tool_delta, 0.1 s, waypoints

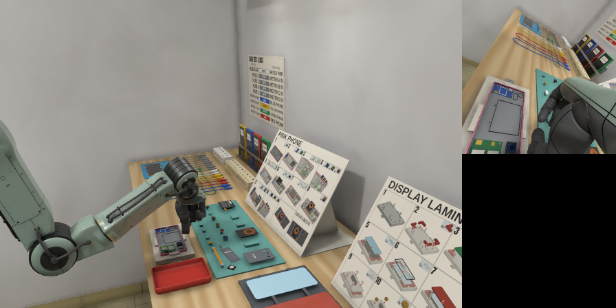R -159 558 1044, -2 100 1, 9 -1 100, 4, tips 22 40 129, 24 73 131, 8 53 90, -13 48 79. Camera 603, -2 29 96, 100 5 0

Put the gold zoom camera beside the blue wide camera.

R493518500499499518500t500501500i500500500m500499498r500500500
